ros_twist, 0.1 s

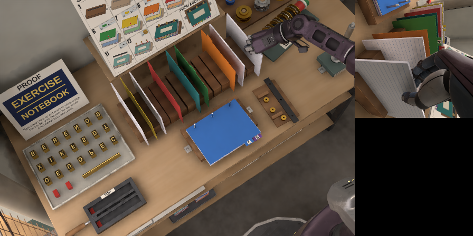R 636 -340 149, 61 -8 -79, 13 99 0, 14, tips 12 26 105, 20 52 105, 5 52 105, -8 34 56, -18 33 50. Base. Camera 140 264 1413, 34 -18 -92, -64 -76 -9

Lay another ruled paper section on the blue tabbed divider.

twist: {linear: {x: 0.000, y: 0.006, z: -0.001}, angular: {x: 0.00, y: 0.00, z: 0.00}}
gripper: {position: 0.014}
thumb: {thumb_x: 0.000, thumb_y: 0.000, thumb_z: 0.000}
index: {index_x: 0.000, index_y: 0.000, index_z: 0.000}
middle: {middle_x: 0.000, middle_y: 0.000, middle_z: 0.000}
ring: {ring_x: 0.000, ring_y: 0.000, ring_z: 0.000}
little: {little_x: 0.000, little_y: 0.000, little_z: 0.000}
cmd_vel: {linear: {x: 0.000, y: 0.000}, angular: {z: 0.00}}
